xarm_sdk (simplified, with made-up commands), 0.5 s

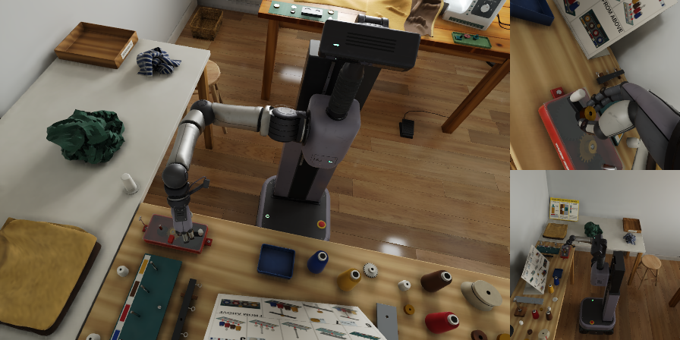R 434 -407 833, -1 -1 -100, 95 30 -1, 22, tips 15 22 104, 21 57 105, 5 58 105, -8 34 49. Base. Camera 760 -202 1728, -55 -3 -83, -14 99 6
arm.set_servo_cartesian([433.6, -406.6, 833.3, -179.3, 0.2, 107.5])
arm.set_gripper_position(235)
arm.move_thumb(15.0, 22.4, 103.9)
arm.move_index(20.6, 56.8, 105.0)
arm.move_middle(5.2, 57.7, 105.1)
arm.move_ring(-8.1, 34.0, 48.8)
base.move(0.0, 0.0, 0.0)

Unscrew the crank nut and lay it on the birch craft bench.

arm.set_servo_cartesian([434.8, -405.2, 834.3, -179.8, 0.2, 39.5])
arm.set_gripper_position(251)
arm.move_thumb(13.0, 22.3, 104.4)
arm.move_index(20.0, 56.2, 105.4)
arm.move_middle(5.2, 56.6, 105.2)
arm.move_ring(-8.1, 34.0, 54.1)
base.move(-0.1, -0.2, 0.0)
